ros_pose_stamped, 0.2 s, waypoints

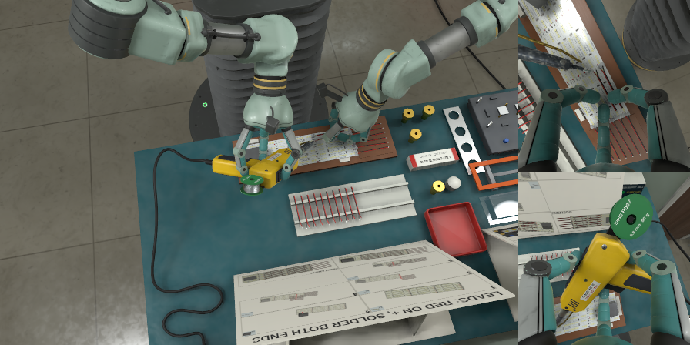R 527 -71 159, 67 -19 -72, -51 -82 -27, 63, tips 0 -42 146, 33 18 146, -34 20 146. L 419 114 26, 0 -34 -94, -100 0 0, 13, tips 0 15 133, 13 -7 133, -13 -7 133. Base. Camera 859 -129 951, -38 5 -92, 18 98 -2
right_pose: {position: {x: 0.5265, y: -0.0708, z: 0.1586}, orientation: {x: -0.876, y: 0.303, z: -0.375, w: 0.022}}
right_gripper: {position: 0.0634}
right_thumb: {thumb_x: 0.0000, thumb_y: -0.0416, thumb_z: 0.1461}
right_index: {index_x: 0.0333, index_y: 0.0185, index_z: 0.1464}
right_middle: {middle_x: -0.0338, middle_y: 0.0201, middle_z: 0.1457}
left_pose: {position: {x: 0.4193, y: 0.1138, z: 0.0257}, orientation: {x: 0.697, y: -0.696, z: 0.123, w: 0.124}}
left_gripper: {position: 0.0134}
left_thumb: {thumb_x: 0.0000, thumb_y: 0.0149, thumb_z: 0.1329}
left_index: {index_x: 0.0127, index_y: -0.0072, index_z: 0.1328}
left_middle: {middle_x: -0.0128, middle_y: -0.0073, middle_z: 0.1330}
base: {forward: 0.0000, left: 0.0000, turn_left: 0.000}

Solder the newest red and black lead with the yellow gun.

right_pose: {position: {x: 0.5256, y: -0.0710, z: 0.1553}, orientation: {x: -0.876, y: 0.302, z: -0.375, w: 0.021}}
right_gripper: {position: 0.0487}
right_thumb: {thumb_x: 0.0010, thumb_y: -0.0125, thumb_z: 0.1370}
right_index: {index_x: 0.0051, index_y: -0.0104, index_z: 0.1294}
right_middle: {middle_x: -0.0180, middle_y: 0.0091, middle_z: 0.1399}
left_pose: {position: {x: 0.4190, y: 0.1158, z: 0.0274}, orientation: {x: 0.700, y: -0.693, z: 0.123, w: 0.124}}
left_gripper: {position: 0.0132}
left_thumb: {thumb_x: 0.0000, thumb_y: 0.0150, thumb_z: 0.1332}
left_index: {index_x: 0.0126, index_y: -0.0070, index_z: 0.1329}
left_middle: {middle_x: -0.0124, middle_y: -0.0080, middle_z: 0.1329}
